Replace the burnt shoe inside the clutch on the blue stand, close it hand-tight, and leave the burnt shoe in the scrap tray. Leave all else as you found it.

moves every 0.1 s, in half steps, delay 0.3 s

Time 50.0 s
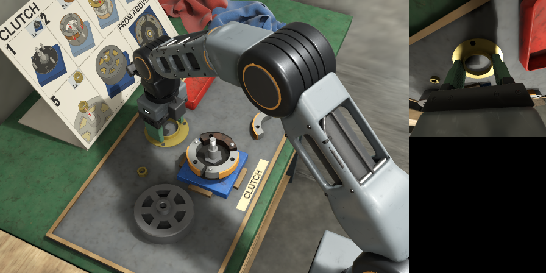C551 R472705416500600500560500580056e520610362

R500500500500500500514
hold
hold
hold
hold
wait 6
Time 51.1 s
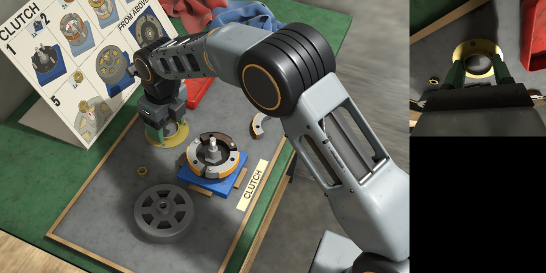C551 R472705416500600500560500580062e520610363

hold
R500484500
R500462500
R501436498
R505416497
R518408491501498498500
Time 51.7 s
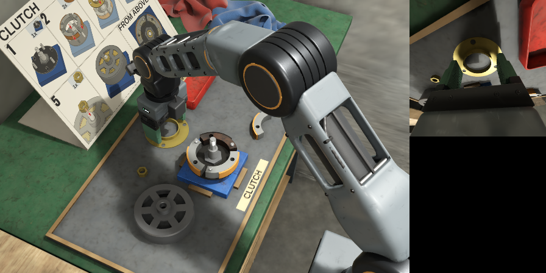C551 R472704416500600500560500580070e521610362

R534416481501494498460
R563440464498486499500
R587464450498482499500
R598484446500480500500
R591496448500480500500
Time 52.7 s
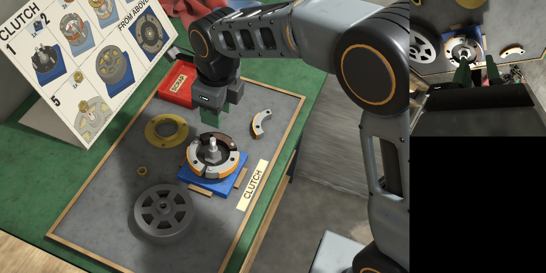C551 R499678400499600500544500590033e543586341

hold
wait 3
R502512501
R503524500500502500500
R501540498
R500552500
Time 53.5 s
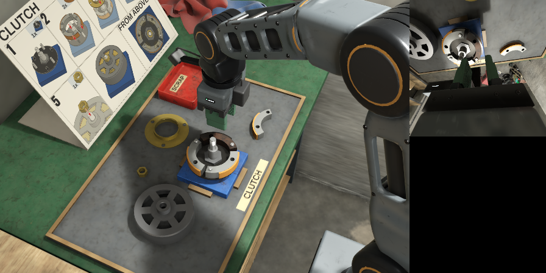C551 R501678399500600500543500591030e545585340

R499556502
R499552502
R500536500
R500520500
R500510500
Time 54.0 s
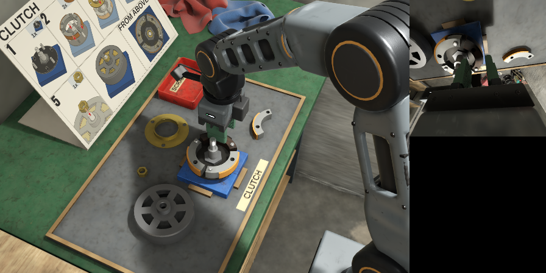C551 R502689399500600500543500590030e541587345

hold
hold
R500498500500500500470
hold
hold
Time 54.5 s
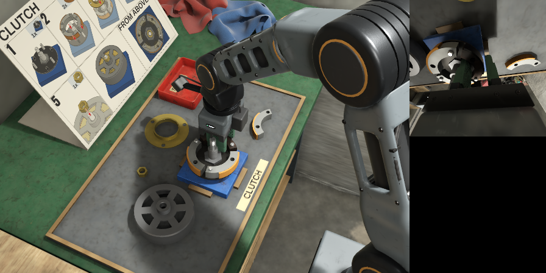C551 R502695399500600500543500590030e539589347

hold
hold
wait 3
R500488500
R500474500
R501462498
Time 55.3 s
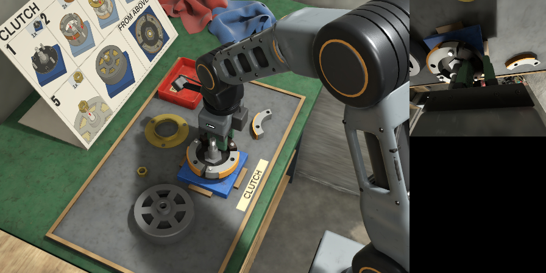C551 R502695399500600500543500590023e540589347

R500454500
R500436503500498500500
R497424510500492500500
R485444540500462500500
R471474577501430498500
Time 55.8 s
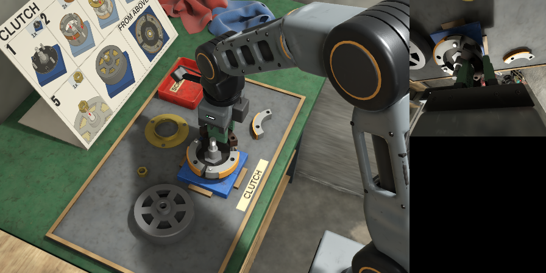C551 R502689399500600500543500590023e542587344

R463494599500414497500
R460500602500410500500
R461506605502408501500
R462516600502410501500
R466532589502420501500
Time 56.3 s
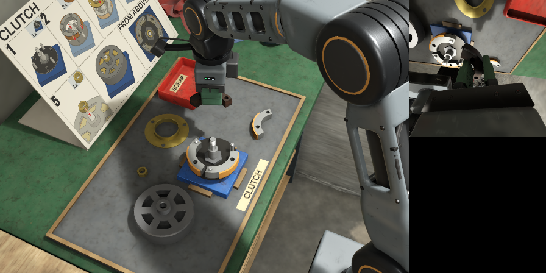C551 R496675414501600499499501600023e539591350

R471546577503432500500
R476554568503440500500
R477556559502448501500
R483544543502462501500
R490526525502476501500
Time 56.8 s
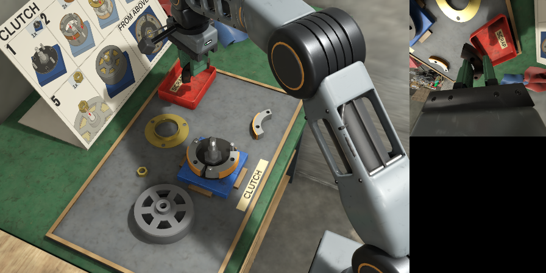C551 R486682439500600500428501569023e529611370

R495512512500488500500
hold
hold
hold
hold
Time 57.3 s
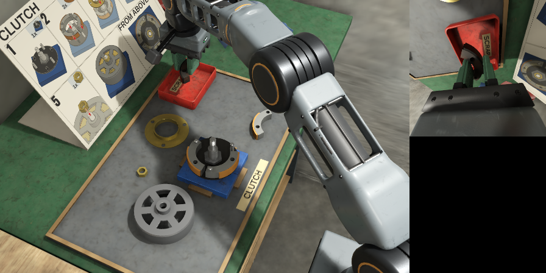C551 R483692450500600500410500543023e525627378

hold
R498500499
R497500500
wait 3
R500512500
R500528500
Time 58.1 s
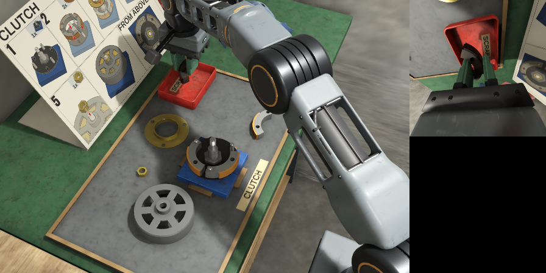C551 R482692450500600500410500543023e525627378

R500544500
R500550500
R500540500
R500522500
hold
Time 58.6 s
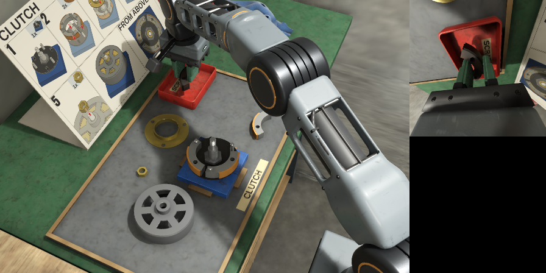C551 R482698450500600500410500543023e525629379

R500502500
hold
hold
R500498500500500500510
hold
hold
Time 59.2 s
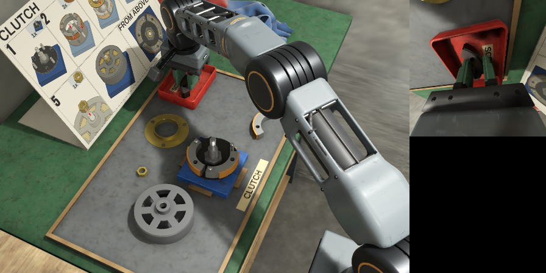C551 R482704450500600500410500543023e524632380

hold
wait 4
R500486500
R503470497
R510450490
R525436482500500500504
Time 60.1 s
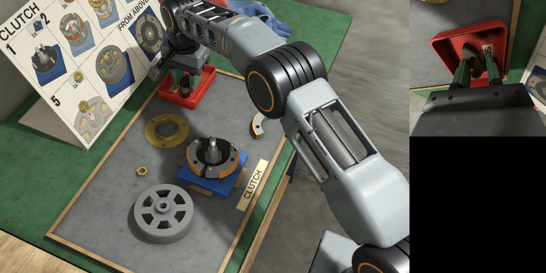C551 R482704450500600500410500543033e524632380

R550448464
R574470444
R587488434
R591498433
R594500432
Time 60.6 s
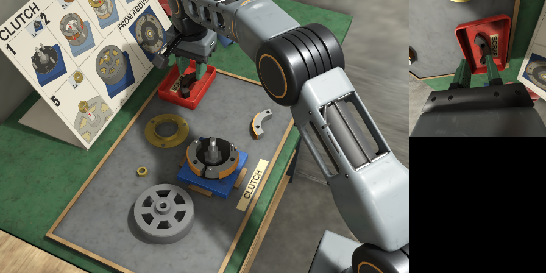C551 R486692447500600500410500543033e529617374

R591502433
R582510438
R569520450
R540526473
R513530490
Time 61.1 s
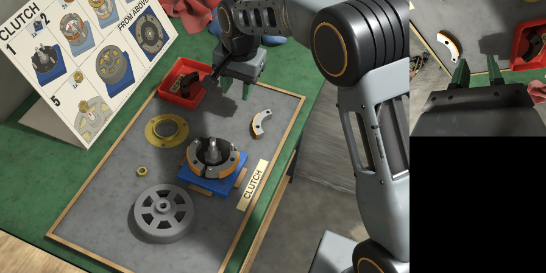C551 R513690427500600500410499543037e543596360

R501520498
hold
R500500500
hold
hold
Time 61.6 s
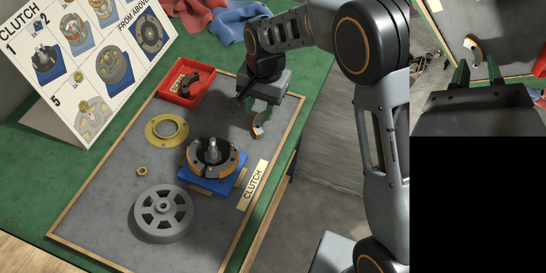C551 R522696420500600500410500543037e546593357

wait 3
R500510500
R500520500
R500532500
R501536498
R501530498
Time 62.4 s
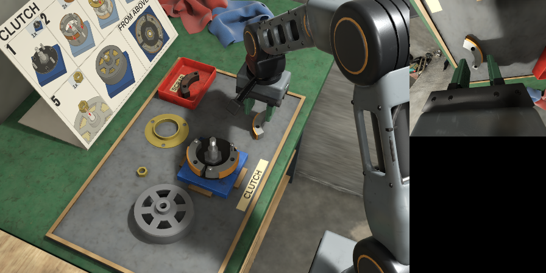C551 R522696420500600500410500543037e546593358

R500520500
hold
R500502500
R500498500500500500464
hold
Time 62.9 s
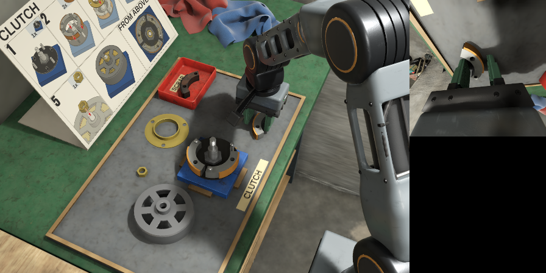C551 R522705419500600500410500543037e545596362

R500500500
hold
hold
hold
hold
hold
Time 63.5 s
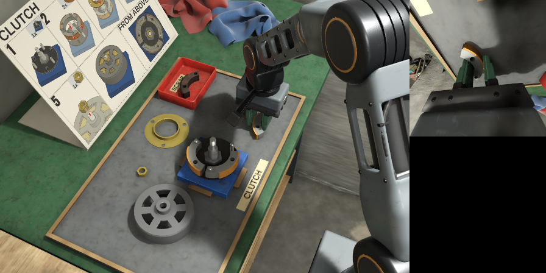C551 R523705419500600500410500543023e545596362

R500484500
R500466500
R500438500
R500418497
R495408493500510500500
R489410488500524500500
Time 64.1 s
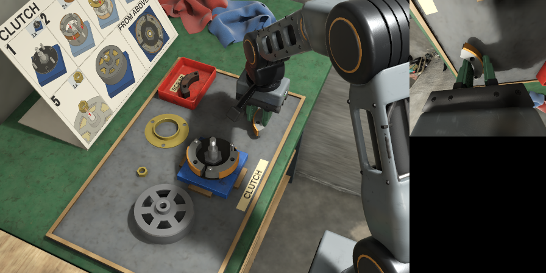C551 R523701419500600500410500543022e545595360

R477424478500550500500
R464444465500576500500
R458468460500588500500
R456486459499592502500
R457496457499594502500
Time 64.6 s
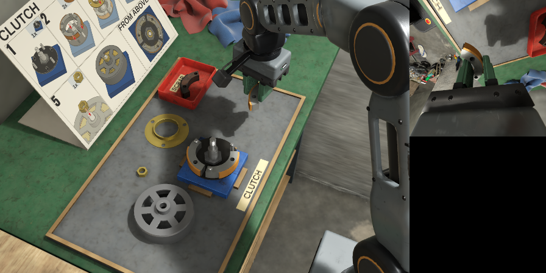C551 R519677416500600500426500567022e549587348

R457500457499594502500
R456502459499594502500
R459510461499590502500
R473538473500560500500
R487564487500530500500
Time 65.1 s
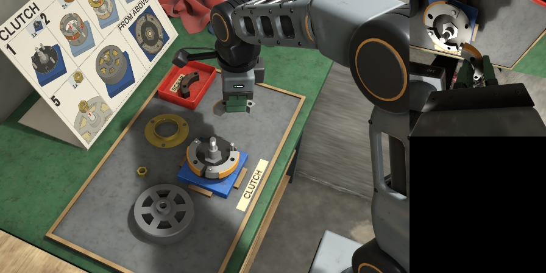C551 R508674405500600500496500600022e547585341

R494560498
R497540500
R501518498
R501506498
hold
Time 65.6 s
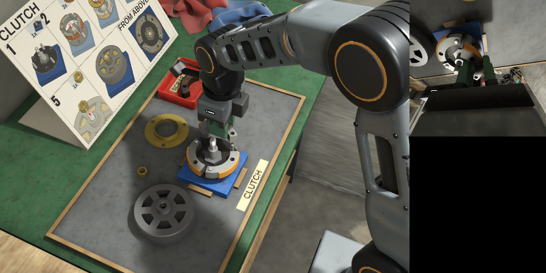C551 R501686399501600500543500590022e543587343

hold
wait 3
R502502501500504500500
R502508501500506500500
R500512500
R500514500
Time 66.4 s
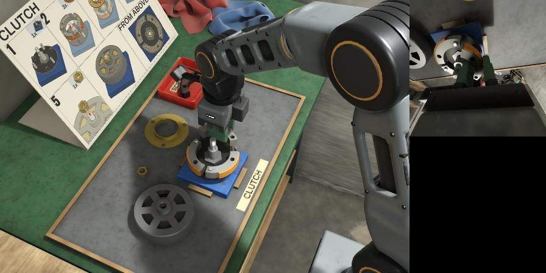C551 R502688399500600500543500590022e542587344

R500520500
R500522500
R500518500
R500512500
R500506500
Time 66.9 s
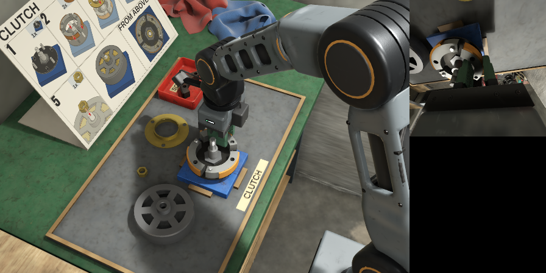C551 R502692399501600500545500589022e540588346

hold
hold
R500502500500500500510
R500502500500500500507
hold
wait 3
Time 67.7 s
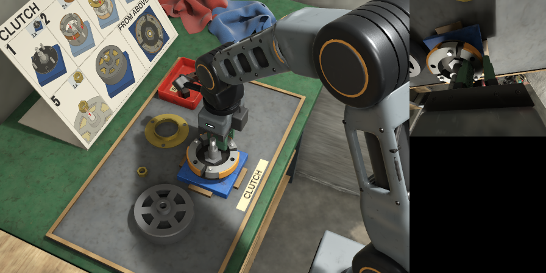C551 R502695399501600500545500589022e539589347

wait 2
R500482500
R500462500
R500438500
R495422503500496500540
R468434517500474500500
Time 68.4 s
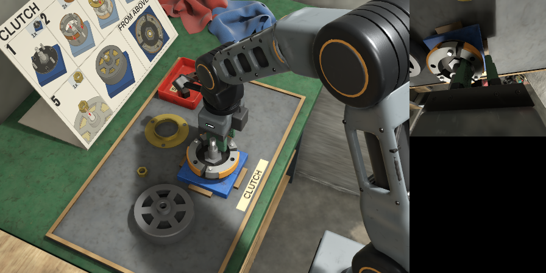C551 R502693399501600500545500589029e540589347

R437460536500448500500
R413484550500428500500
R403502555500418500500
R411526549500424500500
R426548540500438500500
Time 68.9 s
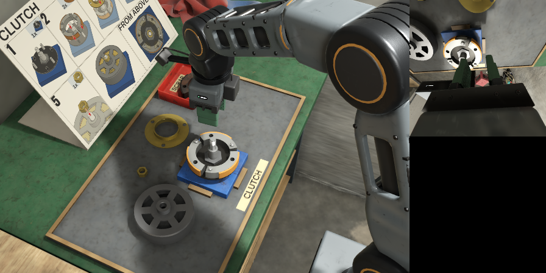C551 R495677403500600500527500596037e541587344

R452566528502460501500
R473576517502478501500
R489564507502490501500
R496544502
R500522500
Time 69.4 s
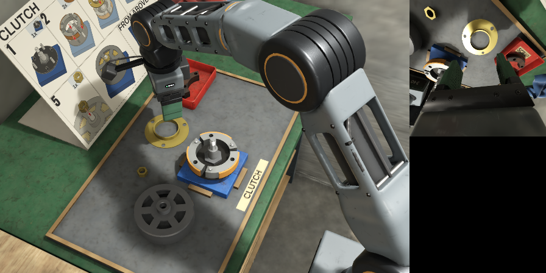C551 R473686415500600500465500594069e525602357

hold
hold
R500500500
hold
hold
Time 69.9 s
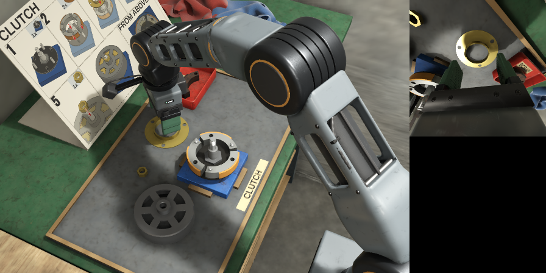C551 R472696416500600500461500592069e522606360

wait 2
R501510498
R501520498
R500534500
R500540500500502500500
R501534498
R501520498
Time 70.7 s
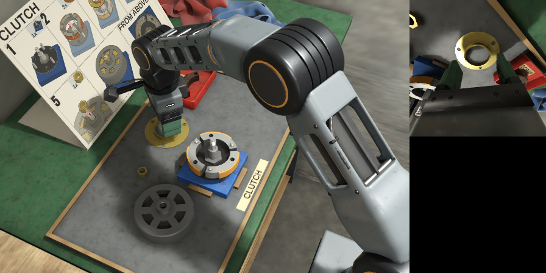C551 R472699416500600500461500592069e522607361

hold
R500502500
R500500500500500500460
R500500500500500500460
R500500500500500500460
